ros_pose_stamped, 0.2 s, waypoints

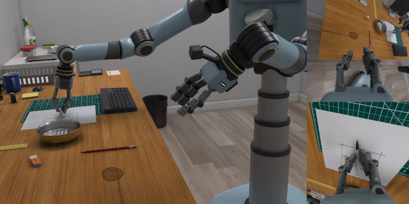R 499 -708 27, 14 -15 -98, -83 51 -20, 11. L 693 -20 201, 20 -72 -66, -66 -60 45, 30. Camera 1382 397 463, -77 -56 -30, -57 82 -5
right_pose: {position: {x: 0.4992, y: -0.7081, z: 0.0271}, orientation: {x: -0.482, y: 0.870, z: -0.103, w: 0.025}}
right_gripper: {position: 0.0110}
left_pose: {position: {x: 0.6932, y: -0.0202, z: 0.2014}, orientation: {x: 0.863, y: -0.292, z: 0.234, w: 0.340}}
left_gripper: {position: 0.0303}

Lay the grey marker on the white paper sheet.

right_pose: {position: {x: 0.4996, y: -0.7081, z: 0.0157}, orientation: {x: -0.482, y: 0.870, z: -0.104, w: 0.024}}
right_gripper: {position: 0.0000}
left_pose: {position: {x: 0.6932, y: -0.0200, z: 0.2016}, orientation: {x: 0.863, y: -0.293, z: 0.234, w: 0.340}}
